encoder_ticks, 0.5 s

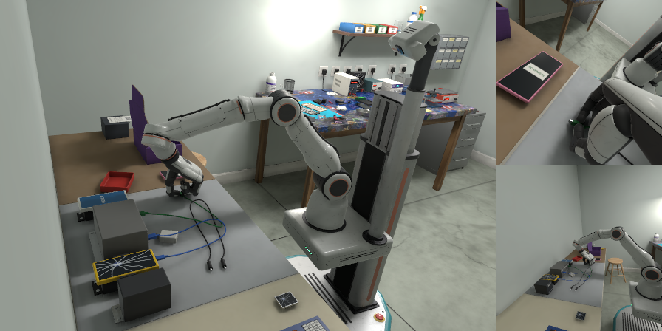R joints 11 33 76 -55 119 124, 589 -178 -2, 15 -8 -99, -98 -16 -13, 0, tips 25 55 154, 27 78 155, 9 61 100, -14 57 89, -30 56 80. Torso joints 291. Base. Camera 868 1001 727, -38 -82 -44, -92 38 8
2168,2428,2916,1427,3402,3457,0,25,55,154,27,78,155,9,61,100,-14,57,89,-30,56,80,291,0,0,2048

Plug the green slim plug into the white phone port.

2149,2415,2922,1389,3388,3371,0,26,64,149,28,71,151,9,62,92,-15,58,82,-30,58,75,291,0,0,2048
